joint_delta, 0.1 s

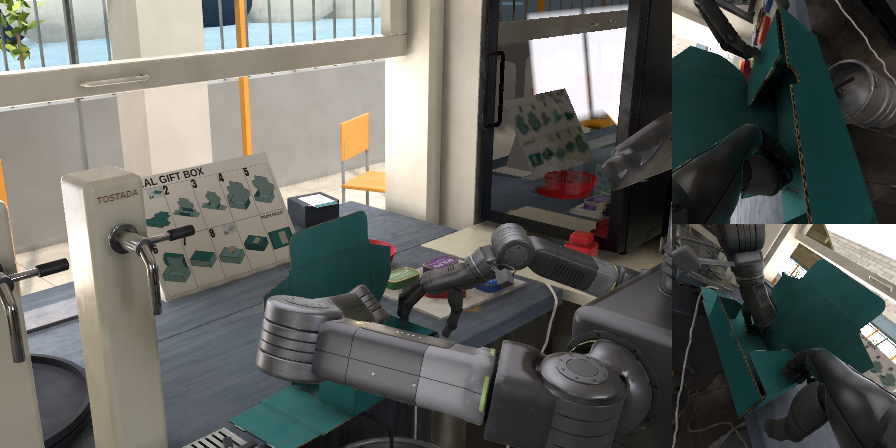R joints 54 44 -47 110 60 -60 8, 515 -116 78, 23 17 -96, 69 66 29, 66, tips 15 7 124, 21 88 125, 4 87 125, -13 88 122, -27 89 109. L joints 99 31 -112 97 53 -44 21, 571 91 23, 40 30 -86, -55 83 4, 0, tips 13 -40 125, 22 -53 125, 5 -52 125, -10 -43 56, -22 -41 51. Torso joints 379. Base. Camera -378 930 729, 70 -64 -31, -68 -73 -2

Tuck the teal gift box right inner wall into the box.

R512500501428650518317501t500500500i500500500m500502501r500500500l500501500 L500499500499502501499500t504471487i499511495m500513493r500500500l500500500 B500500500
